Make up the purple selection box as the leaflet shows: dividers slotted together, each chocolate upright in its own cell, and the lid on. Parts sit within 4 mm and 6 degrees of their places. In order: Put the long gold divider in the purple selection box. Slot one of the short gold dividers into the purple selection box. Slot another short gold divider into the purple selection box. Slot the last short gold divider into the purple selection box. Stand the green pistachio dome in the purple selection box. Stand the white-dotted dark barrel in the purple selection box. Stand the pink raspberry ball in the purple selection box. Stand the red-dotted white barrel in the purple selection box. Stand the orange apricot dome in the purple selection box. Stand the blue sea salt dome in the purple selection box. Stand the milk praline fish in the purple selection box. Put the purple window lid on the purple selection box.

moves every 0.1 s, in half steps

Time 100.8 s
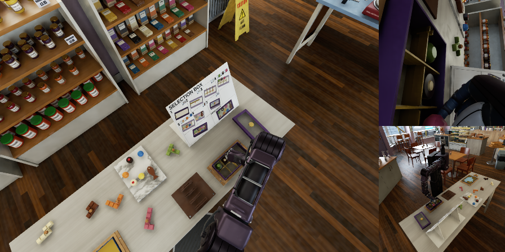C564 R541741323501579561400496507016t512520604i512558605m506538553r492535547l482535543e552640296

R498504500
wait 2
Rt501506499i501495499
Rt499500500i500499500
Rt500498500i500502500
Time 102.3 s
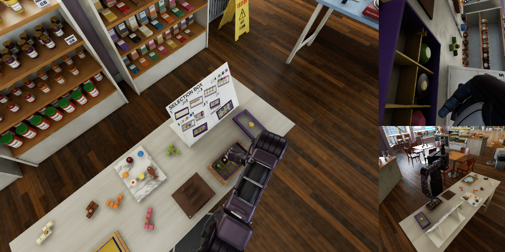C564 R541738322501579561400496507023t512515604i512563605m506538553r492535547l482535543e552636295

R444436496500496500500m500499506r500499505l500498504
R412452493500492500500m500499506l500499503
R386472491500490500500m500500505l501498503
R376484491500490500500m500500504r500500502l501500504
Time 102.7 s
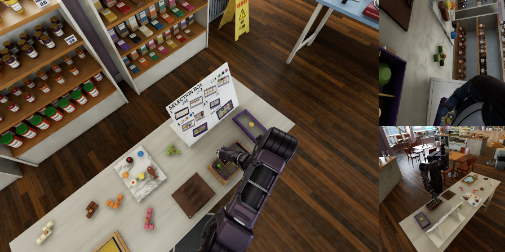C564 R526727322500579562400497504023t512515604i513564605m506536559r492534552l482533546e553625293

R375490487500490500500
R373492482500490500500r500500502
R373494478500490500500l500500501
R375496477500490500500r500500502
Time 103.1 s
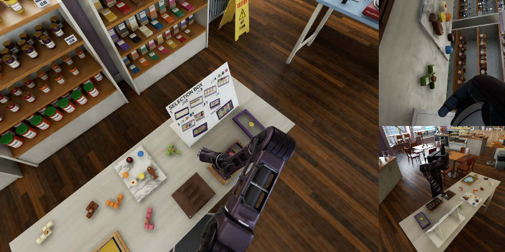C564 R502725319496579561400497497023t512515604i513564605m506536562r492534554l482533550e551628294

R378498473500490500500
R378500471500490500500
R378502467500490502500
R378504465500490502500
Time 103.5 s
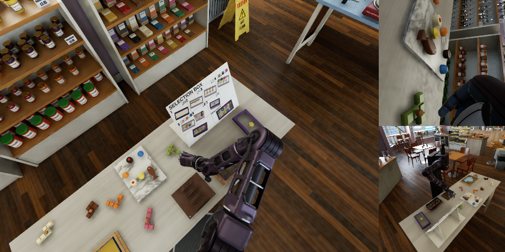C564 R482725315493579561400497492023t512515604i513564605m506536562r492534555l482533550e547639299

R381504461502490500500
R379506459502490500500
R381510457500490500500
R383512455500490500500
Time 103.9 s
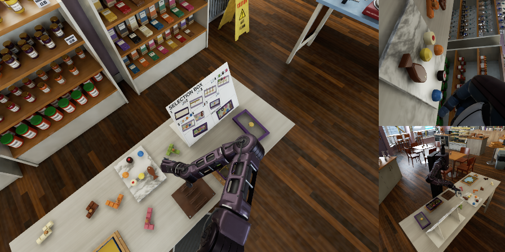C564 R456727307488579560401497485023t512515604i513564605m506536562r492534555l482533550e540659301

R383512451500490500500
R385514449500490500500e412586493
R388516447500490500500e405576489
R390516448502490500500e403568483
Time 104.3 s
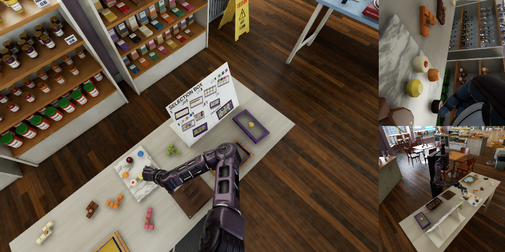C564 R434730298484579559402497478023t512515604i513564605m506536562r492534555l482533550e523677300

R396518446502490500500e405560477
R404516449500492502500
R419514454500494502500
R440510465500494500500
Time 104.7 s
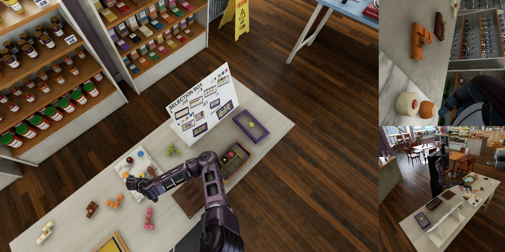C564 R415733288481579558404497473023t512515604i513564605m506536562r492534555l482533550e506688295

R464508477
R483502489
hold
hold
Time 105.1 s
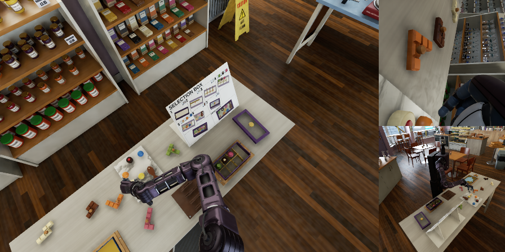C564 R410734286480579558404497472023t512515604i513564605m506536562r492534555l482533550e501689293

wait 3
R502500496
hold
R502500496
hold
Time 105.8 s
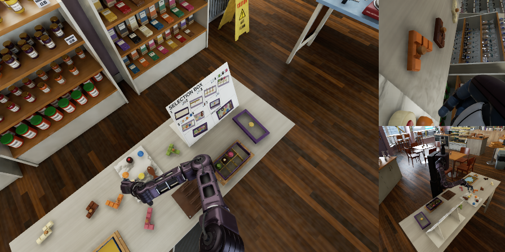C564 R410734285480579558404497472023t512515604i513564605m506536562r492534555l482533550e502690293

hold
hold
R498514502t500496500i500504500
R496530504
R496538502
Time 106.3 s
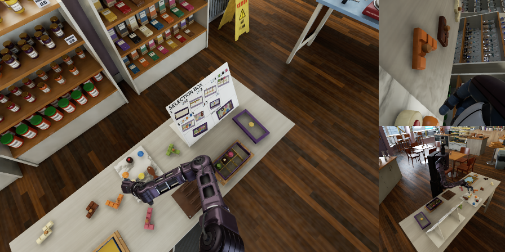C564 R410738286480579558404497472028t512512604i513567605m506536562r492534555l482533550e502691292

R498536500
R500532498
R500530498
R500518498
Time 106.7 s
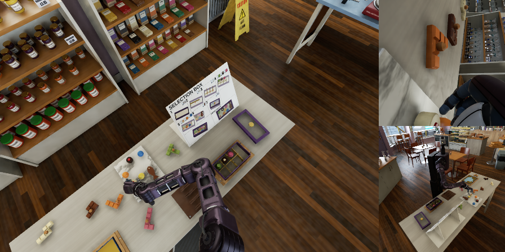C564 R410744286480579558404497471028t512511604i512568605m506536562r492534555l482533550e501693290

hold
hold
hold
Rt500506500i500495500
hold
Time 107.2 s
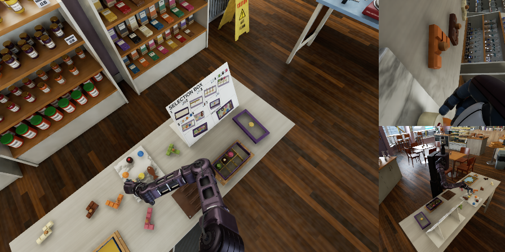C564 R410745286480579558404497471024t512514605i512565605m506536562r492534555l482533550e502694290

Ri500495500
Rt500504500i500495500
Rt500504500i500496500
Rt500504500i500496500
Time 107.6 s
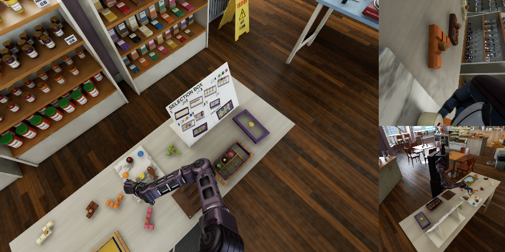C564 R410744286480579558404497471018t512518605i512561605m506536562r492534555l482533550e502694290

Rt501503499
Rt501507498i501492498m500500498r500500498l500500499
Rt501511497i502488497m500500497l500500498
Rr500500498
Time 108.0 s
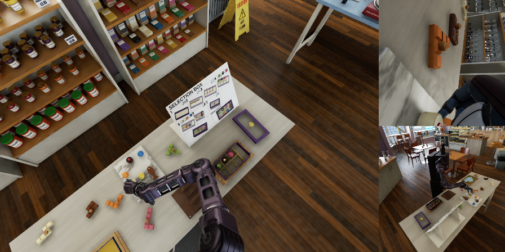C564 R410745286480579558404497471017t513519604i513559605m506537560r492534554l482533548e502694290

R500490498t500512498m500500497r500500498l501500498
R500474498i501489498r499500498l501501498
R502452498t501512498m500500497r499500498
R508430501r500500498l500500498
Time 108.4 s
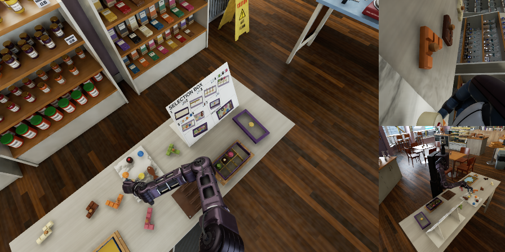C564 R410739286480579558404497471016t512519604i513560605m506537556r491534551l483534546e502692291

R531426508500496500500
R569438521500490500500m500500498r500500498l500500498
R600458532500486500500e603426546
R618476535500486500500e618418537
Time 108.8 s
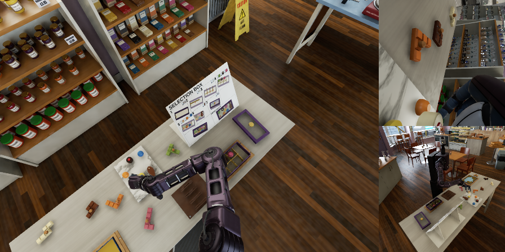C564 R423728291476579557406496465016t513519604i513560605m506537554r492534549l482534544e513682298

R624486533500488500500m500501498r500501498l500501499e619414523
R624492529500490500500e613408513
R624494527
R625498523
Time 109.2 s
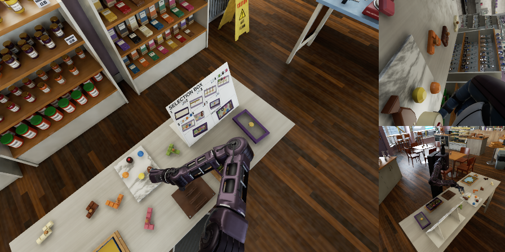C564 R447726297473579556408496460017t513519604i513560605m506538553r492535547l482535543e535665301

R625500519
R625502515500502498500
R624504511500506498500
R624506509500508500500
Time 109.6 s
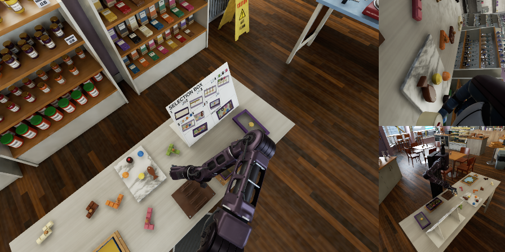C564 R471727300475579556407497463017t513519604i513560605m506538553r492535547l482535543e546645300

R624508507500512500500
R624508503500514500500
R622510499500516500500
R623512495500518500500
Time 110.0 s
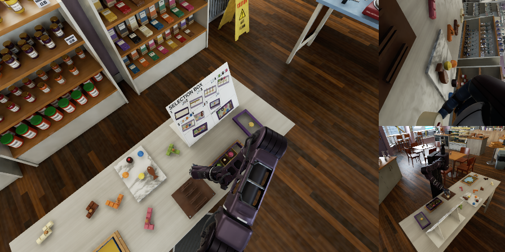C564 R493728300479579558405496470017t513519604i513560605m506538553r492535547l482535543e549633297

R621514493500522500500
R621518493500524498500
R615518491500524498500
R605518490500524500500
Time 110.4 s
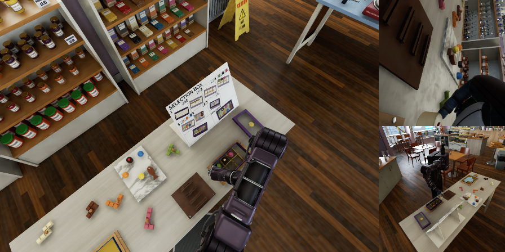C564 R519731299489579561401496486017t513519604i513560605m506538553r492535547l482535543e550632296

R589516489500522500500
R567514491500518498500
R541508493500512498500
R516504495
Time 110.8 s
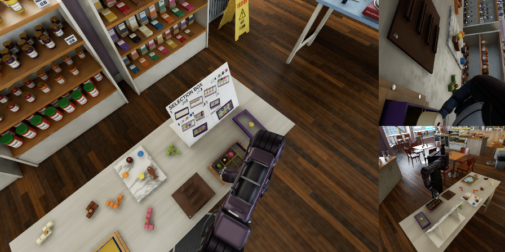C564 R531734297495579561400496497017t513519604i513560605m506538553r492535547l482535543e550637297

R504500498
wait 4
R496500500
R494500500
hold
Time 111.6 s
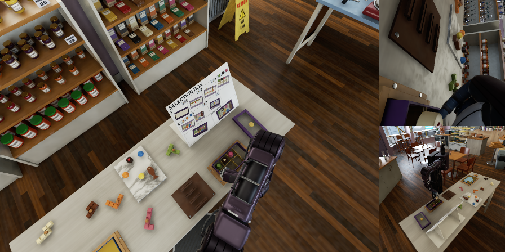C564 R532734297495579561400496497017t513519604i513560605m506538553r492535547l482535543e550637297

hold
hold
R498508498
R500518498
R500522500
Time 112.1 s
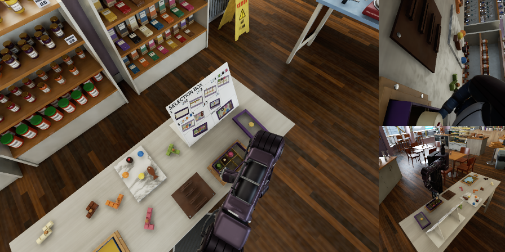C564 R531735297495579561400496497017t513519604i513560605m506538553r492535547l482535543e550638297

R498520500
R498518500
R498518498
hold
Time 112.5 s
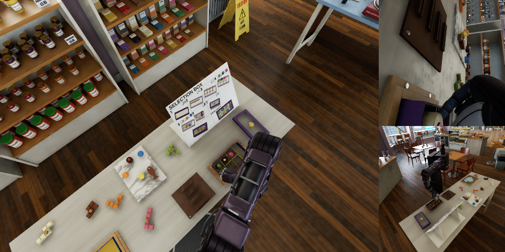C564 R532739298495579561400496497017t513519604i513560605m506538553r492535547l482535543e550642297

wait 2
Rt500508498i501491498r500501500
Rt500503500i500497500
Rt500499500i500501500r500499500
Rt500497500i500503500r500499500
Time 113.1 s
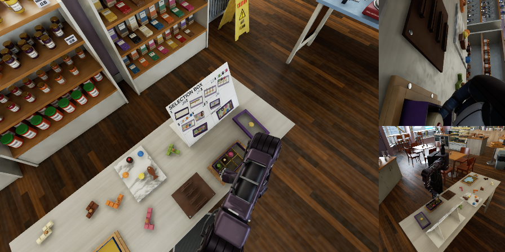C564 R532740298495579561400496497018t512519605i512561606m506538553r492536548l482535543e551643297

Rt500497500i500504500
hold
Rt500498500i500501500m500499504r500500502l500500501
hold
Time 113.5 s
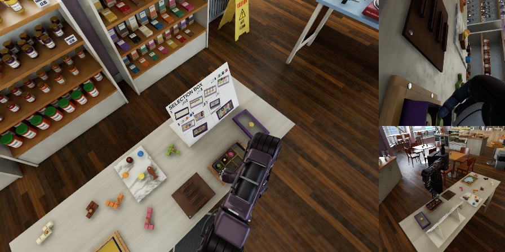C564 R532740298495579561400496497022t512516605i513564605m506537554r492535548l482535544e551643297

R496498498
R496484498i500501500r500500501l500500501
R496466500
R488444505m500500502r500500502l500500501
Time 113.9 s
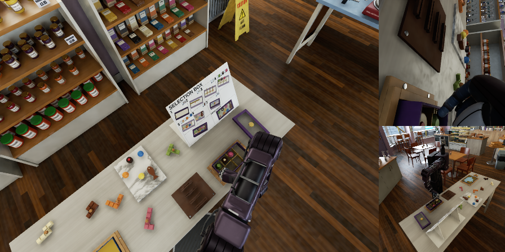C564 R531737298495579561400497497023t512515604i513564605m506537557r492535550l482534545e550640297

R473434512m500500503r500500503l500500501
R442444526m500500504l501498503
R413462538m500500503r500500503
R392478544500498500500m500500503l500499503
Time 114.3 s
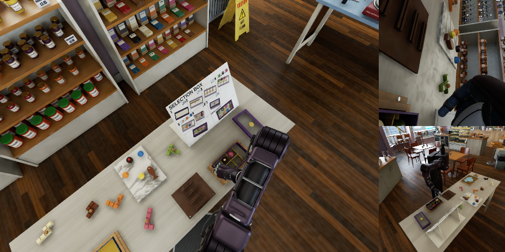C564 R522727302496579561400497497023t512515604i513564605m506536561r492534553l482533548e550628295

R387486542
R385490537r500500501
R383492533l500500501
R382494527500498502500r500499501
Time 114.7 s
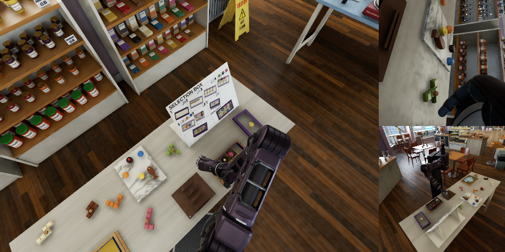C564 R501725310496579561400497496023t512515604i513564605m506536562r492534555l482533549e549628296

R382496523
R382498517
R381500513502498500500
R379502505
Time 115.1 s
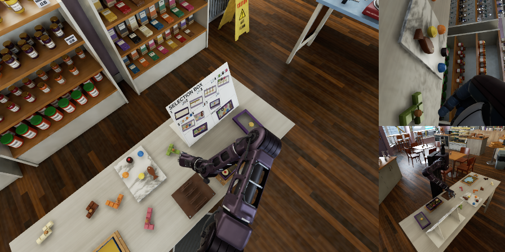C564 R481725314494579561400496495023t512515604i513564605m506536562r492533556l482533550e547639299

R380504501
R380506495
R380506491500498500500
R381508483e430606501
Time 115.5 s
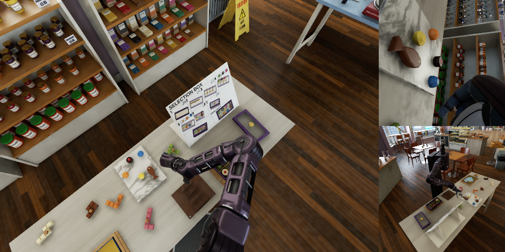C564 R458726314494579561400496495023t512515604i513564605m506536562r492533556l482533550e540661301

R381510479e418594498
R382512475
R386514471500498500500
R386514465
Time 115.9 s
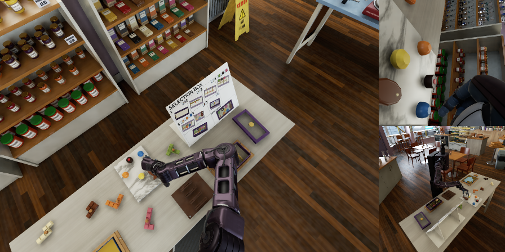C564 R433728310494579561400497494023t512515604i513564605m506536562r492533556l482533550e522678300

R389516462
R391516458
R393518456
R403516457502498500500
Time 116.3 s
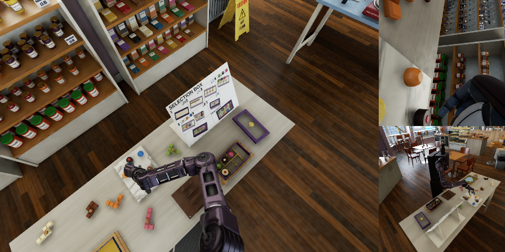C564 R411731303493579561400497493023t512515604i513564605m506536562r492533556l482533550e502689294

R417516460
R436512467
R454510474
R475504486
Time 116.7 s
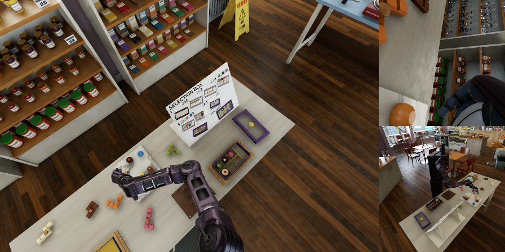C564 R398734297493579561400497492023t512515604i513564605m506536562r492533556l482533550e489692287

hold
hold
hold
hold
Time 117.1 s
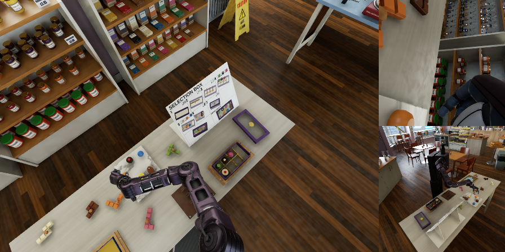C564 R396734296493579561400497492023t512515604i513564605m506536562r492533556l482533550e487693287

R500498496
R502498496
hold
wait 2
R500516498t500497500i500503500
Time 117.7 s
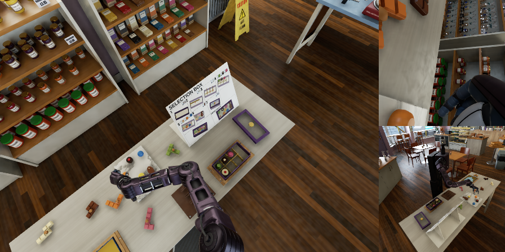C564 R397734296493579561400497492023t512515604i513564605m506536562r492533556l482533550e488693287

R498530500
R498540500i500502500
R498536500
R498534498e498506494
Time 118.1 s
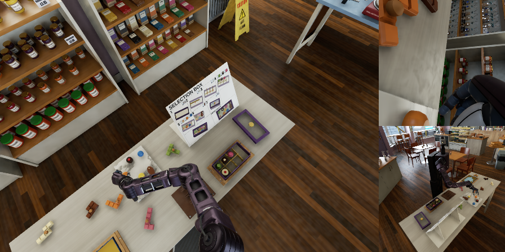C564 R396741297493579561400497492027t512512604i513567605m506536562r492533556l482533550e487695284

R500530496
R500518498
hold
hold
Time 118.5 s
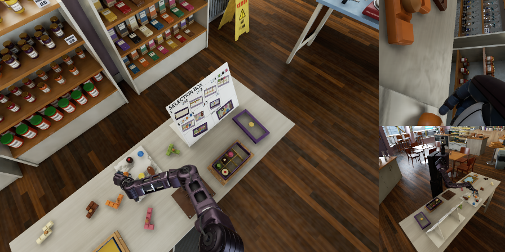C564 R396745297493579561400497492027t512512604i513567605m506536562r492533556l482533550e487696284

hold
Rt500506500i500495500
hold
Ri500494500
Rt500504500i500494500
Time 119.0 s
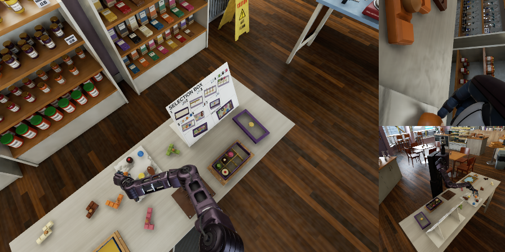C564 R396745297493579561400497492019t512517605i513561606m506536562r492533556l482533550e487696284

Rt500504500i500494500
Rt500504500i500494500
Rt501500500i500498500
Rt501505499i501494499m500500499
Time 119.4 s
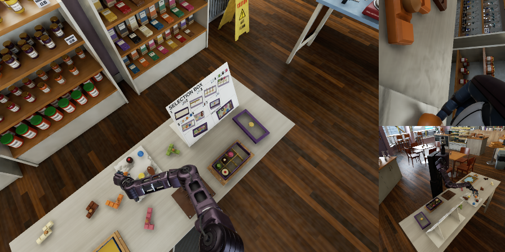C564 R396745297493579561400497492016t512519605i512558606m506536562r492533556l482533550e487696284

Rt501510498i502490497m500500498r500500498l501500498
Rt501513497i502488496m500500497
R500490496r500500497
R500476496t501513497i501488497m500500497l501500498
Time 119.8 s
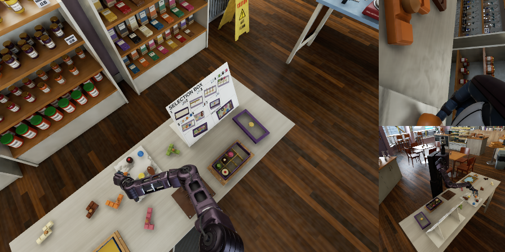C564 R396744296493579561400497492013t513520604i513556605m506536559r492533553l483533548e487696284

R502452498r500500498
R508430501m500500497r500500498l500500498
R531424508
R567436519m500500497r500500498l500500498
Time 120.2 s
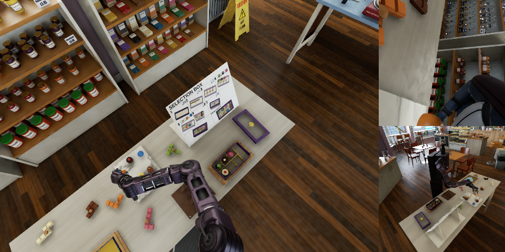C564 R398733297493579561400497492013t513521604i513555605m506537556r492533551l482533546e489692288

R598458527
R616474531m500500498r500500498l500501498
R622484531500502500500
R622488527
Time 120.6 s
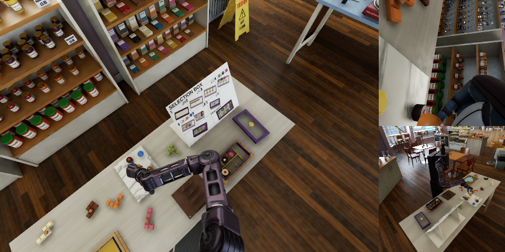C564 R421727304493579561400496493013t513521604i512555605m506537554r492533549l482534544e509686296

R623492523m500501499r499501499l500501499
R623494521e611422522
R625496519500502500500
R623496517
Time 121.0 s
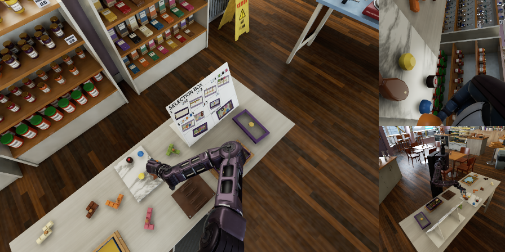C564 R445726308493578562400496494013t513521604i512555605m506538553r491534548l482535543e530672300

R623500513r500501499l500501500
R624502511
R624502507498502498500
R624504505
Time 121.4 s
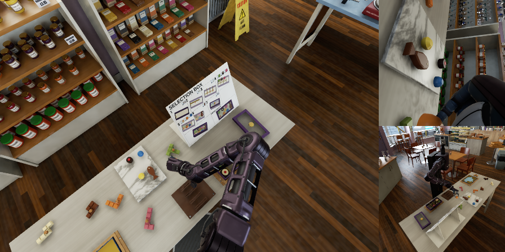C564 R469726310493579561400496494013t513521604i512555605m506538553r492535547l482535543e544651300

R622506503
R622508501
R622510499500502500500
R623512495
